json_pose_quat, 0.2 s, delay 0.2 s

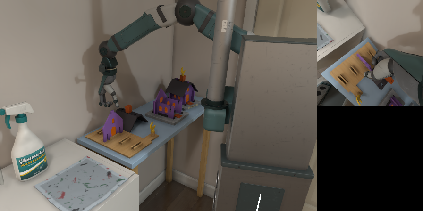R 102 583 149, -16 -58 -80, 21 77 -60, 15, tips 16 39 125, 23 68 94, 5 70 100. Base. Camera -836 202 582, 90 18 -40, 21 -98 2
{"arm": {"position": [0.102, 0.583, 0.149], "rotation": [0.042, -0.126, -0.940, 0.315], "gripper": 0.015, "thumb": [0.016, 0.039, 0.125], "index": [0.023, 0.068, 0.094], "middle": [0.005, 0.070, 0.100]}, "base": [0.000, 0.000, 0.000]}

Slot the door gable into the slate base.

{"arm": {"position": [0.103, 0.582, 0.133], "rotation": [0.040, -0.126, -0.940, 0.315], "thumb": [0.015, 0.039, 0.125]}}
